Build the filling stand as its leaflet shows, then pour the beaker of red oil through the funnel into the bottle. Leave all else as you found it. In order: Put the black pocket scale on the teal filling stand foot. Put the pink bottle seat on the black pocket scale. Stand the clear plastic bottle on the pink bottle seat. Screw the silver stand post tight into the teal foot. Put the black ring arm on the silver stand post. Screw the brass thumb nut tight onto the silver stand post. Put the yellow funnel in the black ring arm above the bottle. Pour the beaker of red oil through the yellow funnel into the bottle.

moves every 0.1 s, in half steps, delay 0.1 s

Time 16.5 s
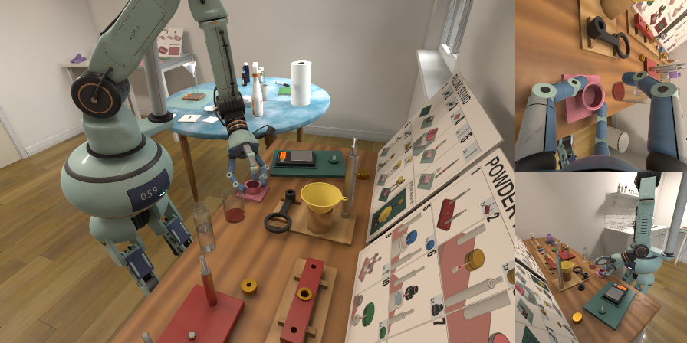C531 R492600405524558422426459447054t500469647i537521647m474516646e462479445

R500482500
R502462504
R517444518498494499500
R534438532498490499500
R553450548500488500500
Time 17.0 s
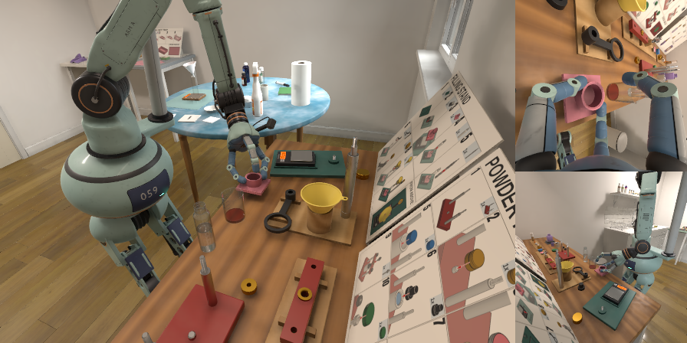C531 R494592407525557422427459446054t500468647i537521647m474515646e456473445

R565468558500488500500
R571482564500486500500
R573490565500486500500
R571498564500486500500
R571502564500486500500
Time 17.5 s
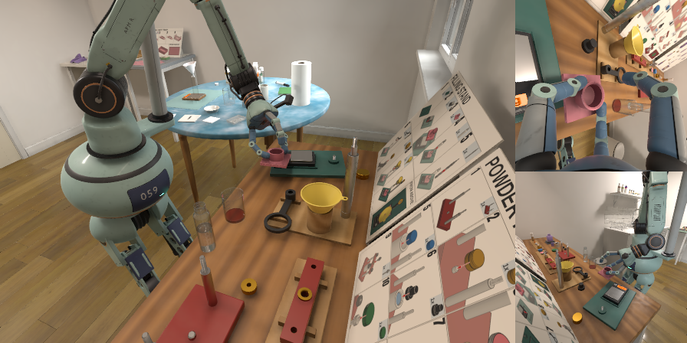C531 R511584422534557425434458438054t500468647i537521647m474515646e453472452

R564506560500488500500
R557508553501488498500
R544512540501490498500
R532514529500492500500
R517510515
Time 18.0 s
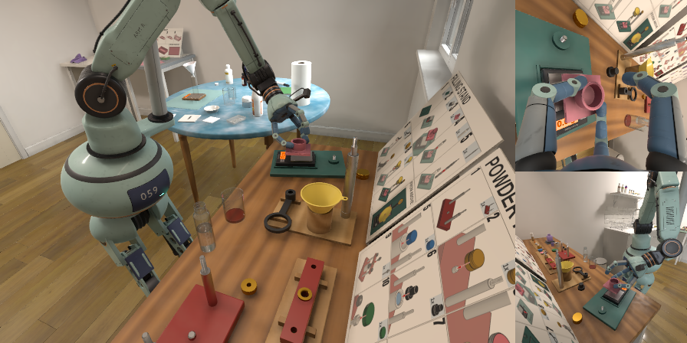C531 R528586438542557429440458431054t500468647i537521647m474515646e459478459

hold
hold
hold
hold
R498514499509500496500
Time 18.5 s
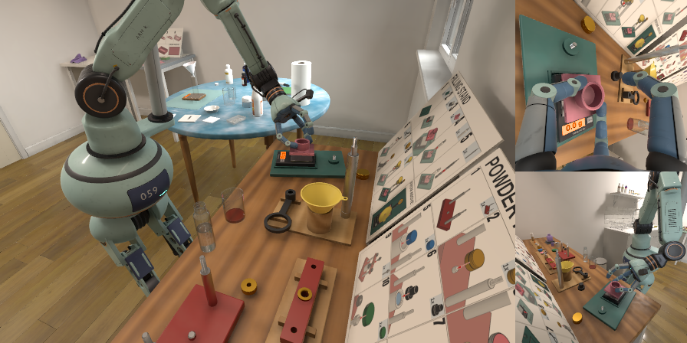C531 R530587439543557430442458430054t500468647i537521647m474515646e460480460

R498528499513502494500
R499526497509502496500
R500518500504500498500
R500508500
hold
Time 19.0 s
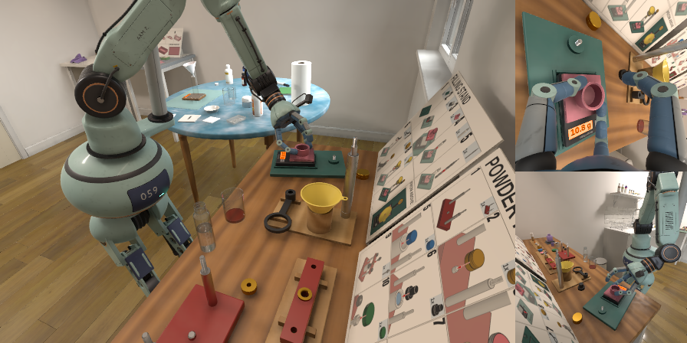C531 R529592439544560433440465428054t500468647i537521647m474516646e462481459

R500500500
hold
Rt500491500m491505500
Rt500486500m492505500
Rt500486500m492505500
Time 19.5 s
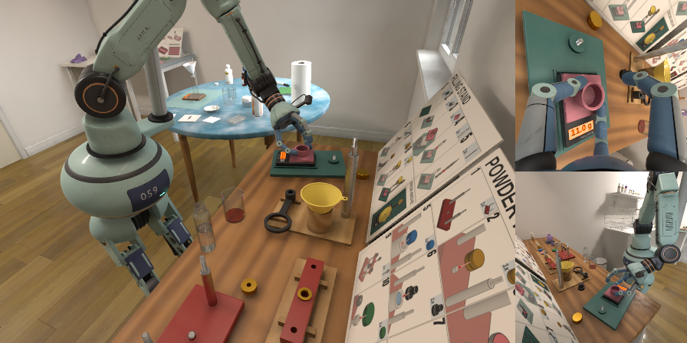C531 R529593439544560434440465428055t500467647i537521647m473516646e462481459

Rt500493500m492505500
Rt500501500m496502500
Rt500504500m498500500
Rt500504500
Rm501499501
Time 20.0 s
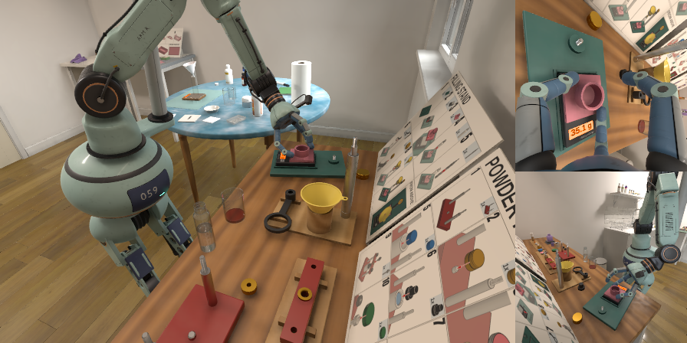C531 R529593439544560434440465428070t500456647i537521647m464522646e462481459

hold
hold
hold
R493474512t500491500i507504500m492505500
R488446521
R491422511501498498500
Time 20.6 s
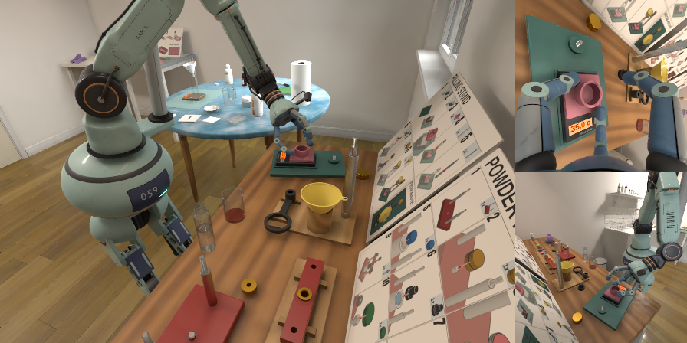C531 R529589441545560434440465428075t500454647i540523647m461523647e460480459

R497412489503494495500
R491412460506494494500
R477426433511496497500
R460446415516496500500
R447468410517496503500
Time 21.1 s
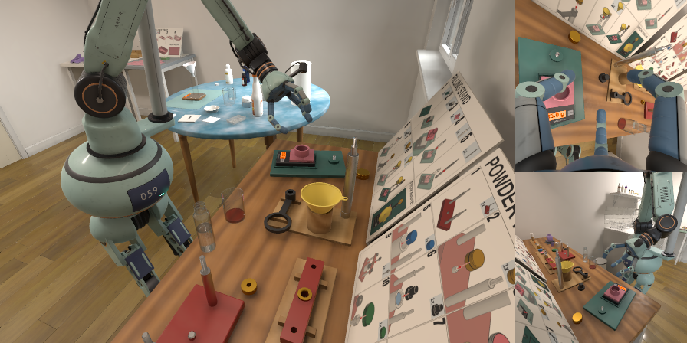C531 R525567432549563440442472423085t500450647i544525647m456525647e443464450

R439482407519498504500
R435492410520498505500
R433498410520496505500
R427502412521494503500
R423502414522490502500
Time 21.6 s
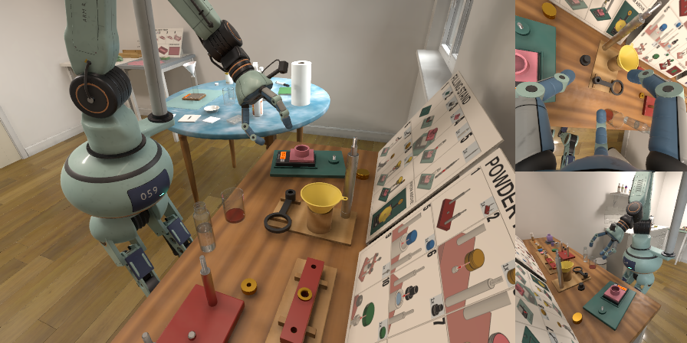C531 R507565407549575455447485417085t500450647i544525647m456525647e421454436

R425502420523488500500
R435502433522488499500
R446500442516490496500
R453498446514490492500
R446496439516488489500
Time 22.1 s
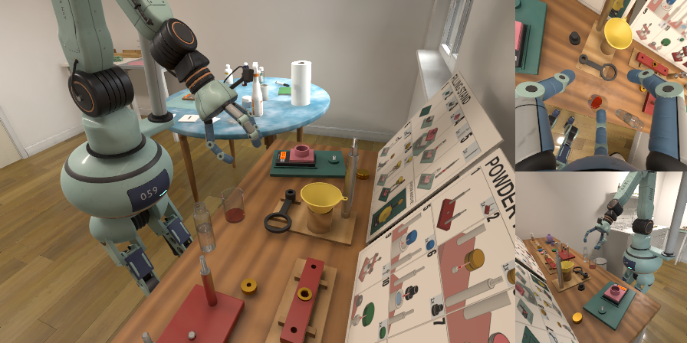C531 R489565389555580476456503410085t500450647i544525647m456525647e405451435

R435488426518486483500
R427482416516486477500
R426480413515490474500
R426486418515492474500
R424496421514494473500
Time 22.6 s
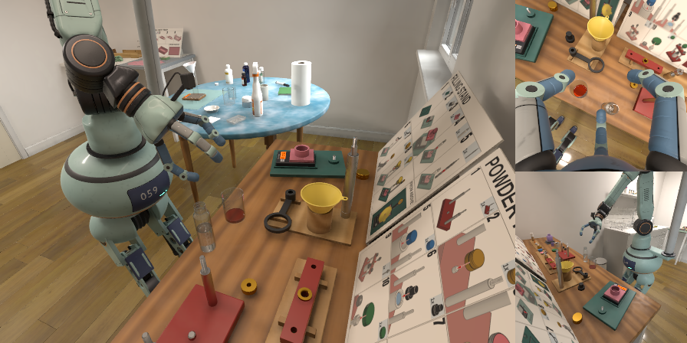C531 R471560369572570495470525408085t500450647i544525647m456525647e407452429

R426518437514494476500
R436542459515492483500
R455554482512492491500
R476552497508494498500
R492536505
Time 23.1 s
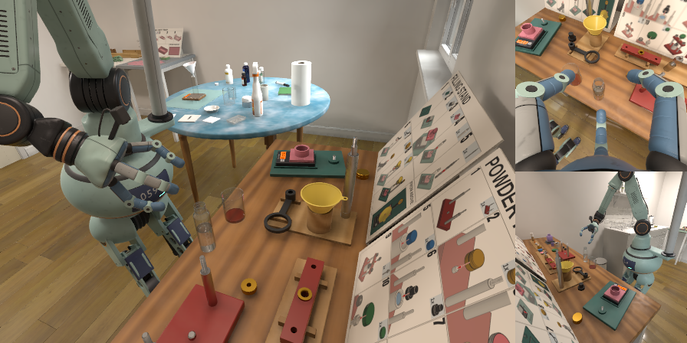C531 R455568358582557509482540410085t500450647i544525647m456525647e407460403

R500514504501500503500
hold
hold
R512516503
R524532503
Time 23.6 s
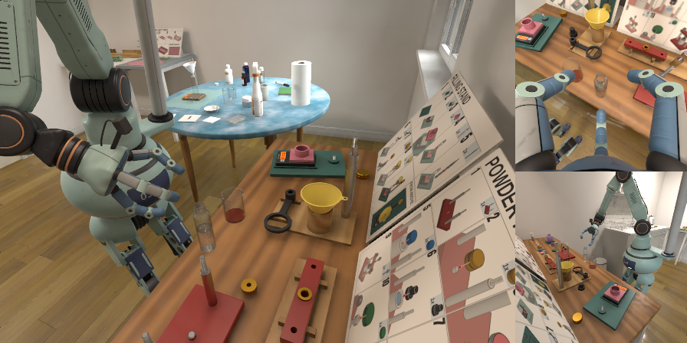C531 R455571359581558509482541411085t500450647i544525647m456525647e407462399

R527536502
R524530503
R521528503
R519526504
R520526502
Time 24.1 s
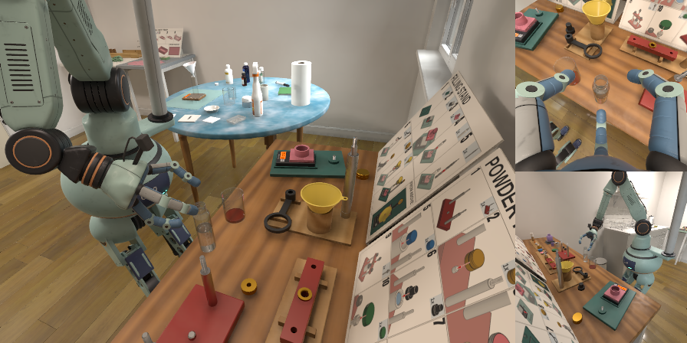C531 R462580359581558510482541411085t500450647i544525647m456525647e411466393

R520524502
R511516502
hold
hold
hold
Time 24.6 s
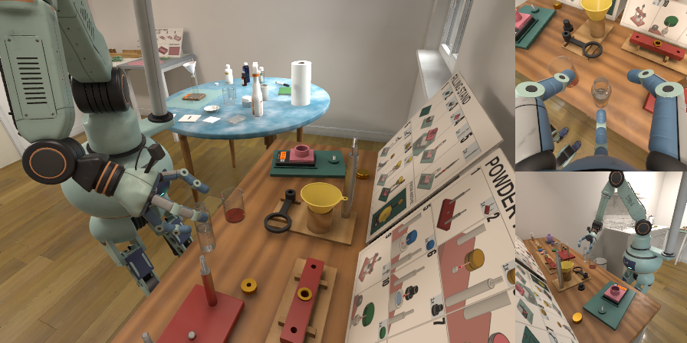C531 R465584360581558510482541411085t500450647i544525647m456525647e413469389

Rt500511500i492495500
Rt500512502i492496502
Rt500511502i493496502
Rt500511501i492496501
Rt500514500i491495500
Rt500514499i491494500
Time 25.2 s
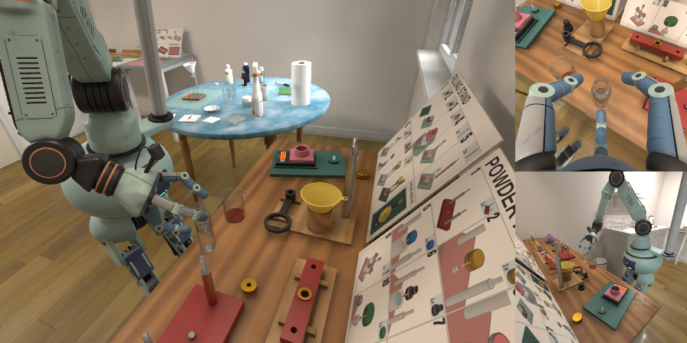C531 R465584360581558510482541411069t500463649i535521649m456525647e413469389

Rt500514498i491494499
Rt500510498i491494499
Ri490495499
Ri492496499
Ri493496499
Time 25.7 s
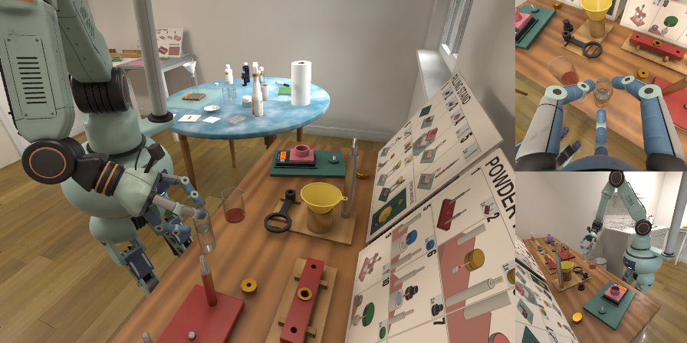C531 R465584360581558510482541411046t500482647i522512648m456525647e413469389

Ri491495497
Rt500502500i489493496
Rt500504499i488493494
Rt500506498i488493494
Rt500508497
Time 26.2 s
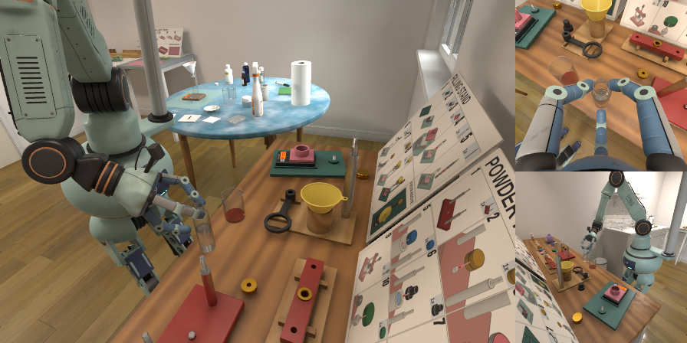C531 R465584360581558510482541411044t500480648i517510647m456525647e413469389

Rt500510496i491492495
R500498500
R500482500
R505462503502498501500
R530446516502494501500
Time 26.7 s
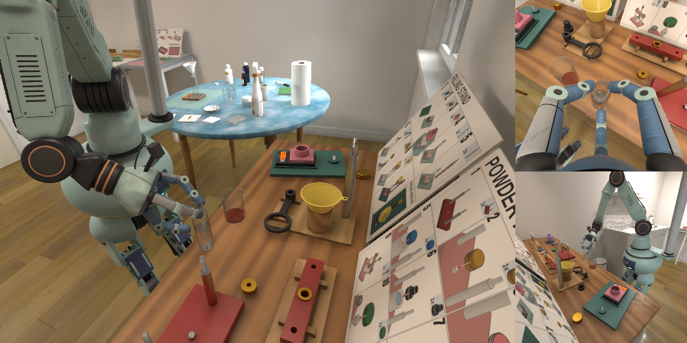C531 R465582360581558509482541411042t500482647i514512646m456525647e413468391

R560442529501488498500
R580454541501486498500
R587466550500484500500
R585476556500484500500
R582480561501486498500
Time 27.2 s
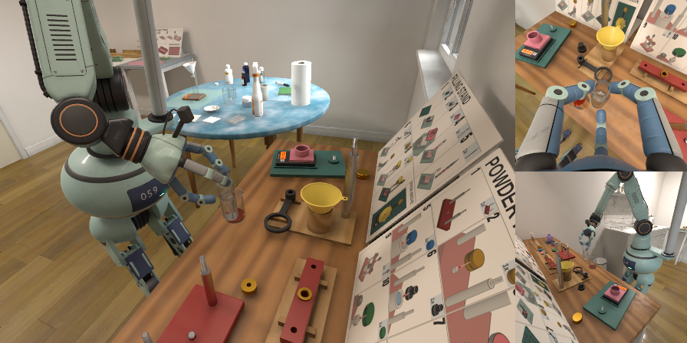C531 R481570369579558518491541409042t500482647i514512646m456525647e417462403

R579482566499486497500
R577486574499484497500
R572490578501484498500
R566492580500486500500
R563492585500486500500
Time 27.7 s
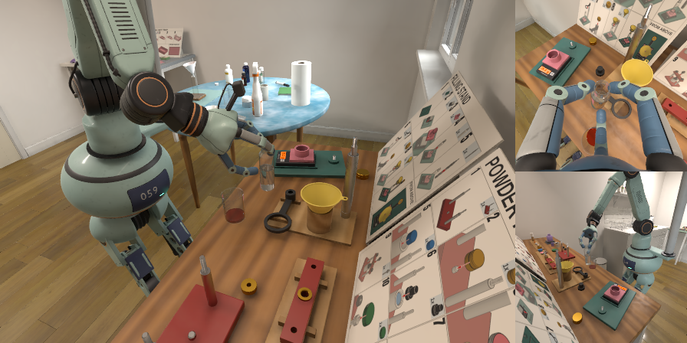C531 R502566388576558529504541409042t500482647i514512646m456525647e424460411

R559492589501484498500
R553496590501484498500
R548498592500486500500
R543498596500486500500
R539498598501484498500
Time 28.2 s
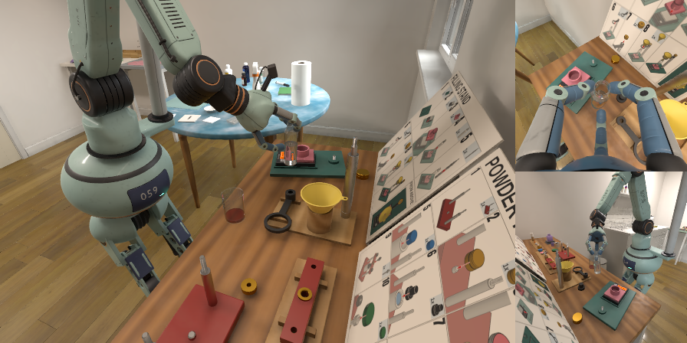C531 R517564412571558539516541410042t500482647i514512646m456525647e429460419

R533502592501486498500
R526504581500488500500
R519508565500490500500
R512508549501492498500
R507506527
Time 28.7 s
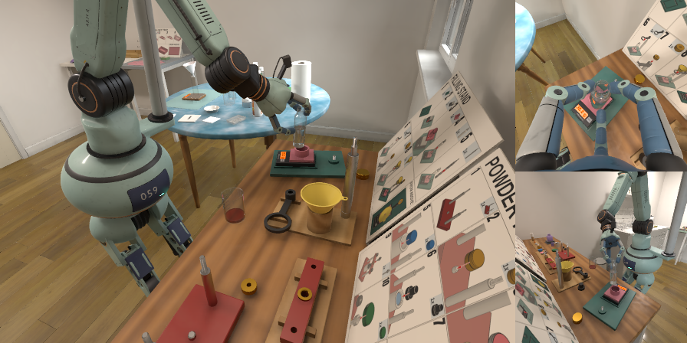C531 R526565436566558547527541413042t500482647i514512646m456525647e434461424

R502502508502498501500
hold
hold
R504510505491500495500
R508518510482500491500
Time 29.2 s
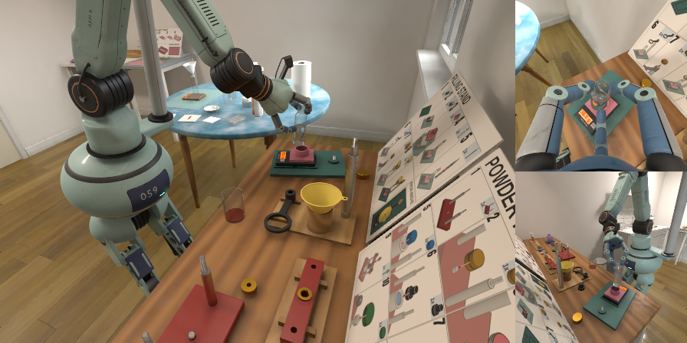C531 R526566439565558549529541414042t500482647i514512646m456525647e435461425

R505514508487500494500
hold
hold
hold
R500500500
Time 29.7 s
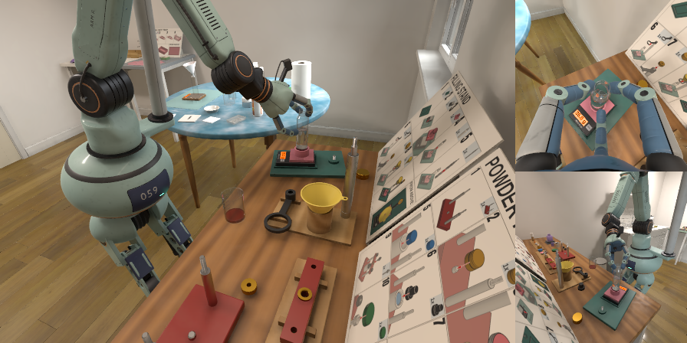C531 R527568441567559545530533411042t500482647i514512646m456525647e436461426

hold
R500504500
R500508500
R500510500
R500510500
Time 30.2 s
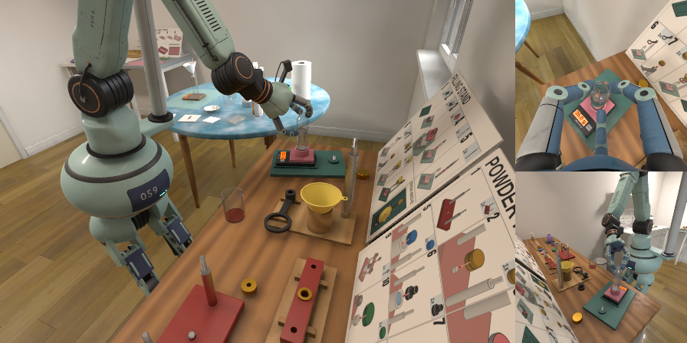C531 R527569441567559545530533411042t500482647i514512646m456525647e437462426

R500510500
R500510500
R500510500
R500510500
R500508500
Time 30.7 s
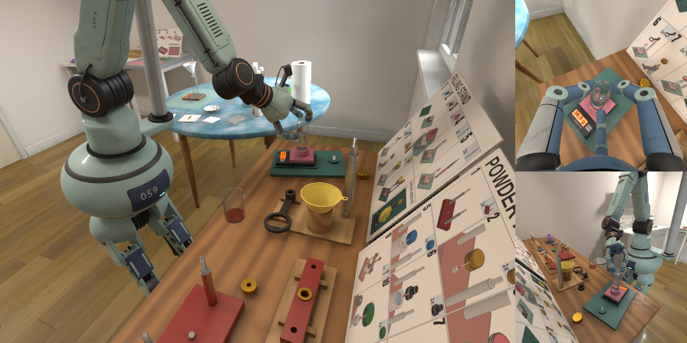C531 R528572441567559545530533411042t500482647i514512646m456525647e439463425

R500508500
R500508500
R500508500
R500506500
hold
